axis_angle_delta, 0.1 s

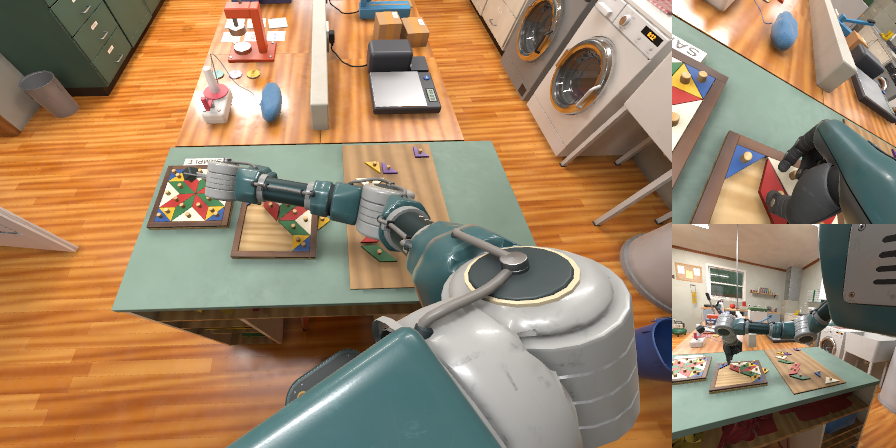R 604 -94 64, 0 -1 -100, 70 -71 0, 13, tips 15 27 124, 15 66 126, 7 44 74, -10 40 66, -21 39 60. Base. Head -32 60. Camera 111 -37 694, 42 -26 -87, -52 -85 0

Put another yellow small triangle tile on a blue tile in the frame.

position: -0.9 -0.7 0.0; rotation: 0.01 0.01 1.00 7.7; gripper: 1.3; thumb: 0.0 0.0 0.0; index: 0.0 0.1 0.0; middle: 0.0 0.0 0.0; ring: 0.0 0.0 0.0; little: 0.0 0.0 0.0
base: 0.0 0.0 0.0
